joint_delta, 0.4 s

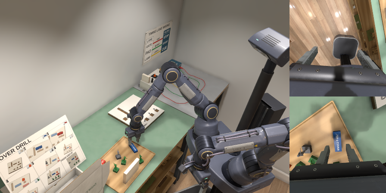R joints 4 42 -20 103 -11 31 73, 445 -330 69, 0 0 -100, -99 -13 0, 44. L joints -15 13 0 102 -20 71 23, 408 179 321, 0 0 -100, 0 -100 0, 110. Torso joints 579. Base. Camera 941 639 1236, -39 -70 -60, -90 42 10

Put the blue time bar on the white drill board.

R525565506488507443495500 B500500500
